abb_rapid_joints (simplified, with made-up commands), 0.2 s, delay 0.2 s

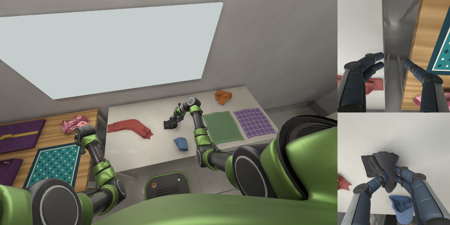R joints 6 12 82 48 -93 93, 548 -166 867, 1 14 -99, -9 -99 -14, 2, tips 0 -15 146, 12 4 147, -12 5 147. L joints 25 1 100 -36 -82 -118, 440 455 882, 0 0 -100, 3 100 0, 42, tips 0 30 145, 12 -29 147, -12 -29 147. Torso joints 708. Base. Head -11 57. Camera 102 -13 1700, 53 -10 -84, -19 -98 0
T_ROB_R: MoveAbsJ [5.7,11.9,82.5,47.9,-93.2,92.9], v10, fine, tool0;
T_ROB_R: g_MoveTo 2.4;
T_ROB_R: Set_thumb [0.0,-15.2,145.5];
T_ROB_R: Set_index [11.5,4.0,147.2];
T_ROB_R: Set_middle [-11.5,4.5,147.1];
T_ROB_L: MoveAbsJ [24.6,1.4,100.0,-35.6,-82.3,-117.6], v10, fine, tool0;
T_ROB_L: g_MoveTo 42.2;
T_ROB_L: Set_thumb [0.0,30.3,145.3];
T_ROB_L: Set_index [11.5,-29.3,146.5];
T_ROB_L: Set_middle [-11.5,-28.8,146.6];
Set_torso [708.1];
Set_base [0.0,0.0,0.0];
Set_head [-10.8,57.0];

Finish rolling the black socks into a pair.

T_ROB_R: MoveAbsJ [-6.3,14.1,83.8,29.8,-92.9,100.3], v400, fine, tool0;
T_ROB_R: g_MoveTo 0.0;
T_ROB_R: Set_thumb [0.0,11.6,131.0];
T_ROB_R: Set_index [11.5,-17.0,135.4];
T_ROB_R: Set_middle [-11.5,-15.9,135.9];
T_ROB_L: g_MoveTo 42.3;
T_ROB_L: Set_thumb [0.0,30.3,145.2];
T_ROB_L: Set_index [11.5,-29.5,146.6];
T_ROB_L: Set_middle [-11.5,-28.6,146.6];
Set_base [-0.1,0.0,0.0];
